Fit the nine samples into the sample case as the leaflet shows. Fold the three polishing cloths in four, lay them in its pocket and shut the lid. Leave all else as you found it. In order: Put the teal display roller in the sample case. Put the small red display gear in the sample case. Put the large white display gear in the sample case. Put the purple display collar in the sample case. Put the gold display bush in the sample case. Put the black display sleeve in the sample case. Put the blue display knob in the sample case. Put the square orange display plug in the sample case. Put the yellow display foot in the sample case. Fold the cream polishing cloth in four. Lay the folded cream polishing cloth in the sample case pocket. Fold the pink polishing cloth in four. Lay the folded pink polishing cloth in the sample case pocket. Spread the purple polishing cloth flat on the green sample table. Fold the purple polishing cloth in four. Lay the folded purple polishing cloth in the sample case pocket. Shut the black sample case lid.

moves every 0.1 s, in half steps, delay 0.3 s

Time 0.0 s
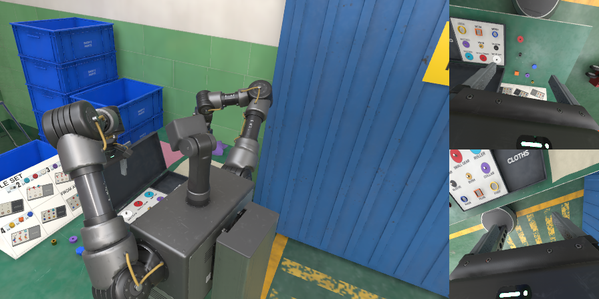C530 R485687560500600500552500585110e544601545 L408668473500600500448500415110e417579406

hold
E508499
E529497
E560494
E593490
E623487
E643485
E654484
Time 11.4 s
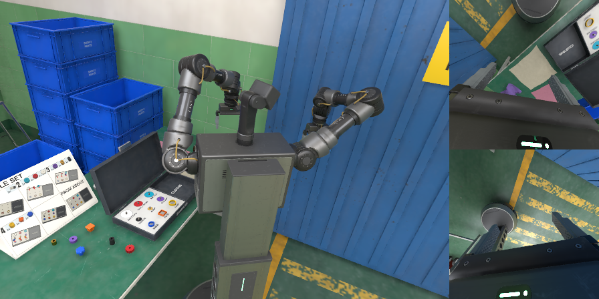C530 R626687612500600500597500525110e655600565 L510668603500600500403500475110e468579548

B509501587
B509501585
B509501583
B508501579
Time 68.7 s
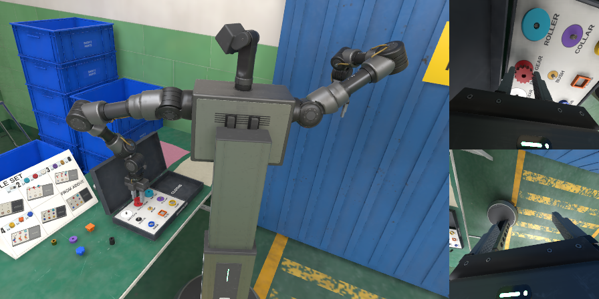C530 R643638597500600499600500502110e662552540 L411745541500600500591500458037e366630529

L500508500
L500508500
L500508500
L500508500
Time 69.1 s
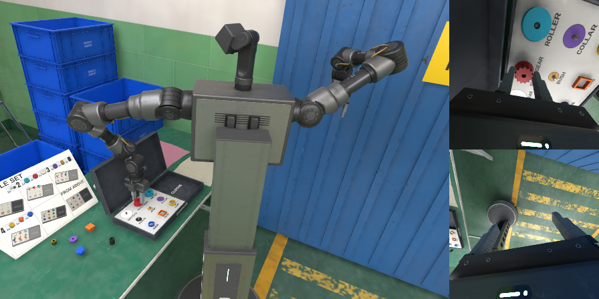C530 R643638597500600499600500502110e662552540 L411747541500600500591500458037e366632529

L500508500
L500508500
L500508500
L500510500
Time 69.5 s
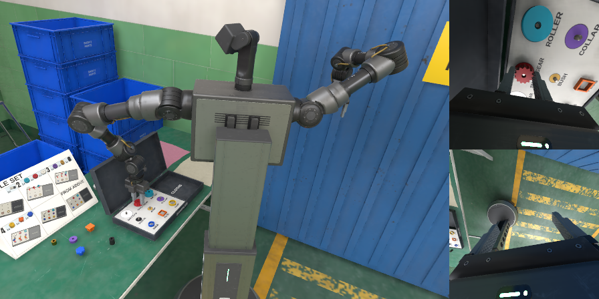C530 R643638597500600499600500502110e662552540 L411749541500600500591500458037e366633529

L499512498
hold
L499514498
hold
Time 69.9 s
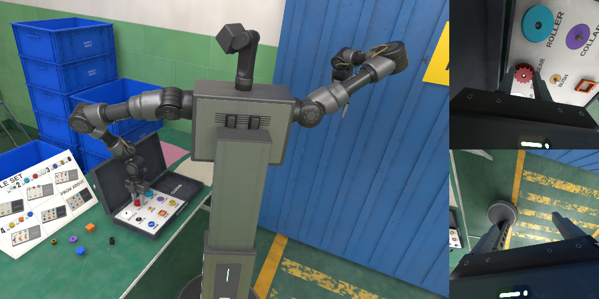C530 R643638597499600500600501502110e662552540 L411749541500600500591500458037e366633530

hold
L500508500
L500502500
hold
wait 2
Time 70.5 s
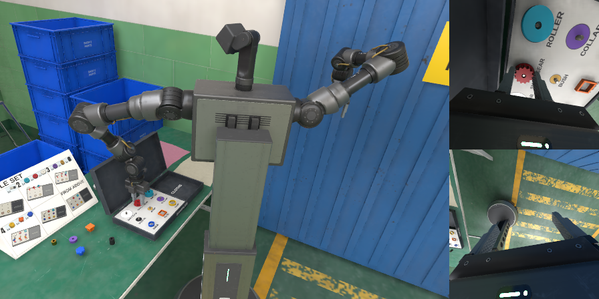C530 R643638597499600499600501502110e662552540 L411749541500600501591500458036e366633529

hold
L499500498500502500509
hold
hold
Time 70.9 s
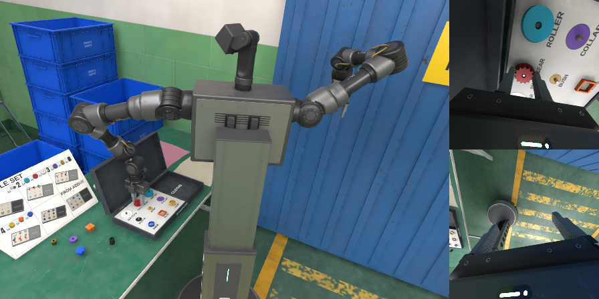C530 R643638597500600499600500502110e662552540 L411749541500600500591500458036e366633529

L502500499500500500509
L502500499500500500509
L500500500500500500509
L500498500500500500509
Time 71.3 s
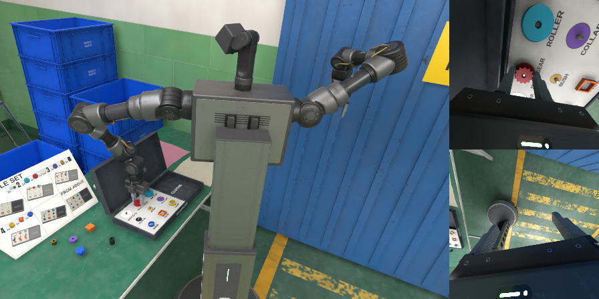C530 R642638597500600499600500502110e662552540 L411749541500600501590500457037e366633529

L500496500
L500494500500500500509
L500494500
hold
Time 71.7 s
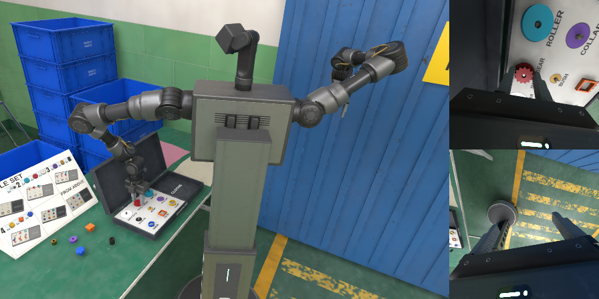C530 R643638597500600499600500502110e662552540 L411749541500600501590500457037e366633529

hold
hold
L500504500500498500490
L500506500
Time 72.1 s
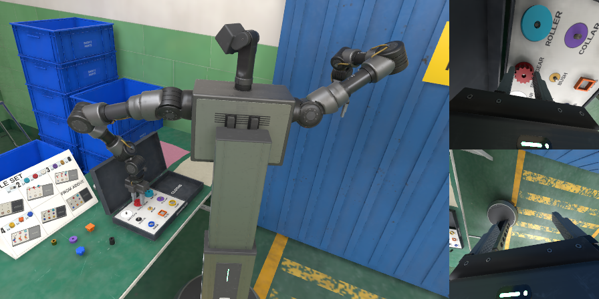C530 R643638597500600499600500502110e662552540 L411748541500600500590500457037e366632529

L500508500500500500500
L500508500
L500506500
hold
L500502500
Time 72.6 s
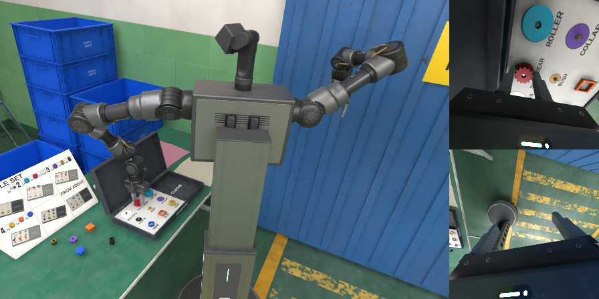C530 R643638597500600499600500502110e662552540 L411749541500600501591500458037e366633529

L500500500
hold
hold
hold
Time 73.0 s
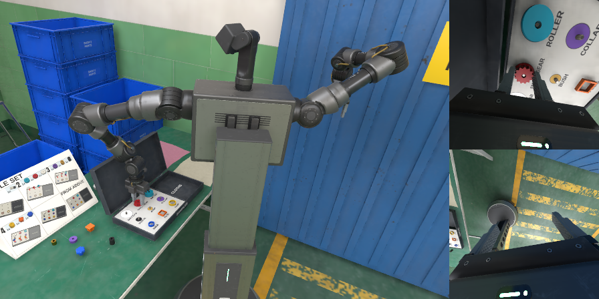C530 R643638597500600499600500502110e662552540 L411749541500600501590500457037e366633529

L500500500500500500515
hold
hold
hold
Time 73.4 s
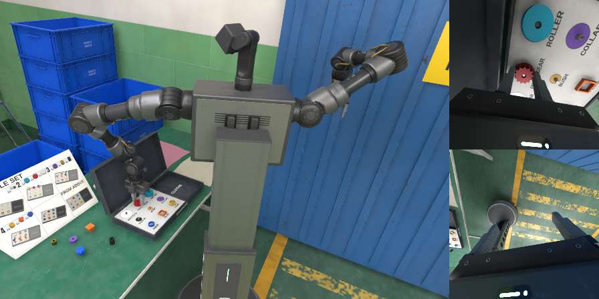C530 R643638597500600499600500502110e662552540 L411749541500600501590500457037e366633529

L500496500
L500480500
L499460498500500500509
L495432491
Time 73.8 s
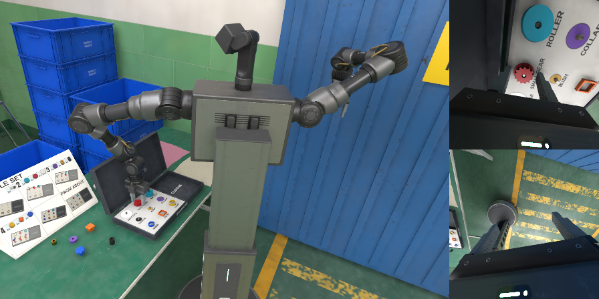C530 R643638597500600499600500502110e662552540 L411749541500600500590500457052e366633529

L490418485
L493440488
L498476494
hold
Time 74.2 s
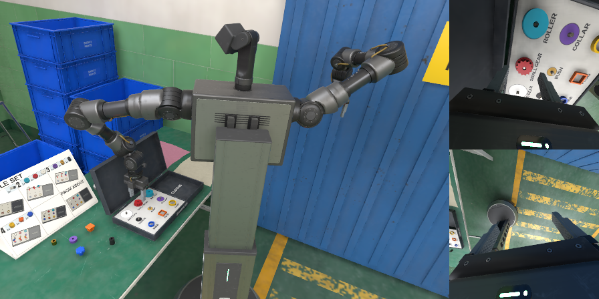C530 R643638597500600499600500502110e662552540 L410737540500600501590500457061e364624525

hold
hold
hold
L486474473
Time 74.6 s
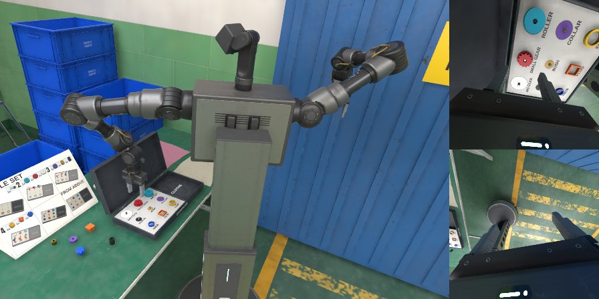C530 R643638597500600499600500502110e662552540 L409734539500600500590500457061e363621524

L470450447500500500504
L459434430
L462436430500500500505
L464436432
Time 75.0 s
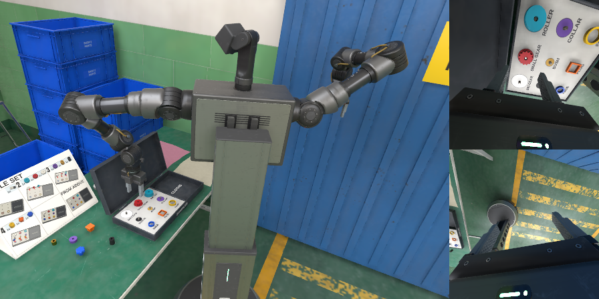C530 R643638597500600499600500502110e662552540 L407730534500600500590500457061e362615519

L463436437499500498500e513404433
L463430450498500497500
L463422466498500494504
L462418472497500492500
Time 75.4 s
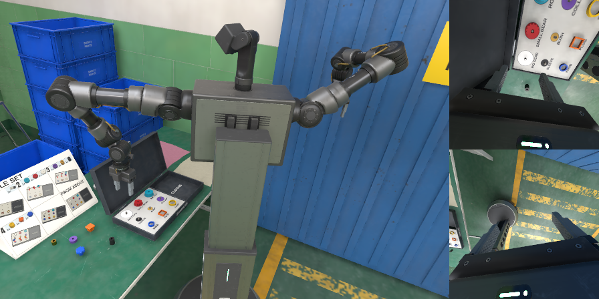C530 R643638597500600499600500502110e662552540 L399717521500600500590500457066e363595507

L464422475495500494500
L478450485496500495500e528446465
L491480495e513486469
Le505510471
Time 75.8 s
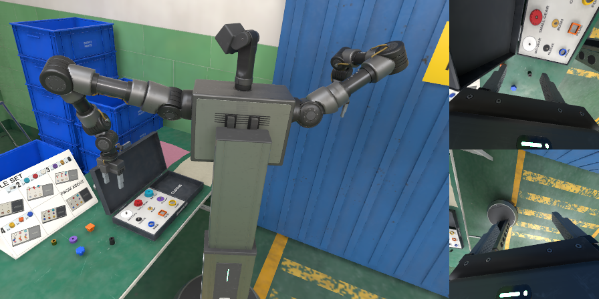C530 R643638597500600499600500502110e662552540 L392701514504600498590495457070e369575495

L495492497499500498503
L482462487498500497500
L470438491498500497500
L461440521500498500500
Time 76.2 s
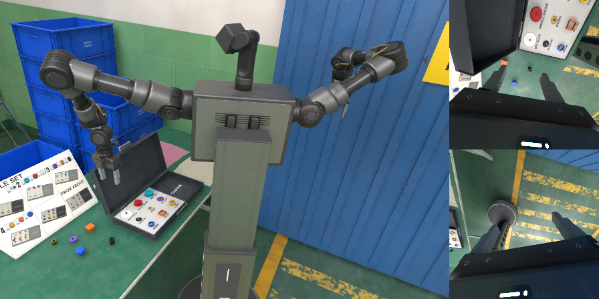C530 R642638597500600499600500502110e662552540 L390698513506600497590494457072e372573490

L461458557501494504500
L456468576503492508500
L453470579503494508500
L452470577505494506500
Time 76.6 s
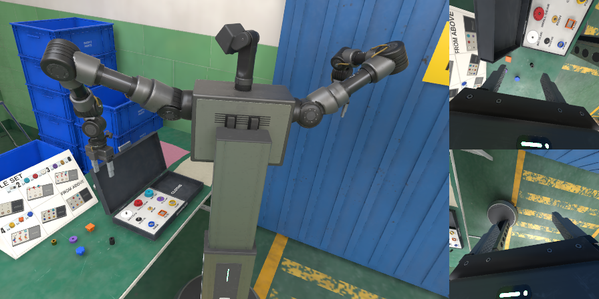C530 R643638597499600500600501502110e662552540 L383687517506600497591494459073e376563489

L457472578505494506500
L462482581502494506500
L469492586500494503500
L470500593
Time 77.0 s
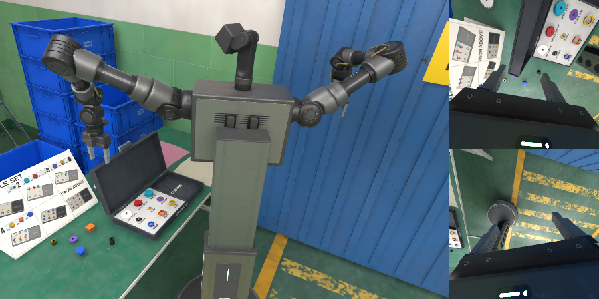C530 R642638597500600499600500502110e662552540 L374681533501600500593499463073e375562494

L468502595500496500500
L467502593500496500500
L467502590500494500500
L470500591501494502500
